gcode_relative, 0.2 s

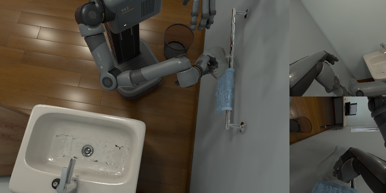R 512 186 270, 42 64 -65, -81 58 5, 0, tips 17 37 123, 24 53 124, 6 50 122, -13 54 120. L 411 33 676, 22 -19 -96, -92 29 -27, 96, tips 17 13 122, 29 -106 123, 6 -107 125, -18 -107 121. Camera 719 -315 1263, -24 15 -96, 50 87 1

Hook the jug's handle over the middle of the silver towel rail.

T1 G91 G1 X-0.1 Y-0.7 Z0.3
T1 M100 (thumb) -1.0 -9.1 2.0
T1 M100 (index) 0.0 5.0 1.0
T1 M100 (middle) 0.0 3.0 1.0
T1 M100 (ring) 0.0 2.5 1.0
